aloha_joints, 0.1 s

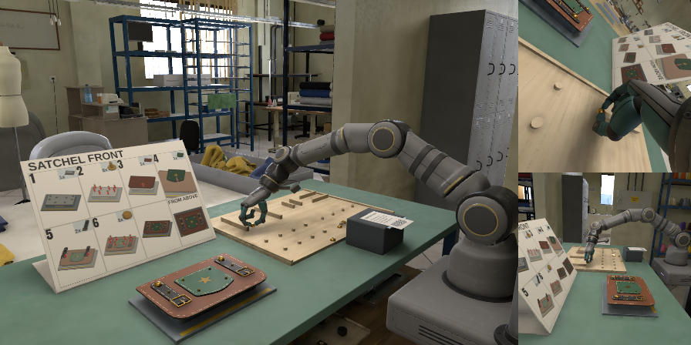R joints 1 53 9 60 37 55 -85, 614 154 28, 2 7 -100, 34 94 7, 4, tips 14 26 90, 15 49 92, 5 37 57. Torso joints 506. Base. Camera -171 876 450, 70 -67 -24, -69 -72 -1
[0.014, 0.926, 0.158, 1.052, 0.651, 0.962, -1.485, 0.05, 0.014, 0.026, 0.090, 0.015, 0.049, 0.092, 0.005, 0.037, 0.057, 0.506, 0.000, 0.000, 0.000]

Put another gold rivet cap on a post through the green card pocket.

[-0.066, 0.809, 0.104, 1.115, 0.677, 0.957, -1.393, 0.00, 0.015, 0.029, 0.090, 0.015, 0.046, 0.091, 0.006, 0.037, 0.057, 0.506, 0.000, 0.000, 0.000]
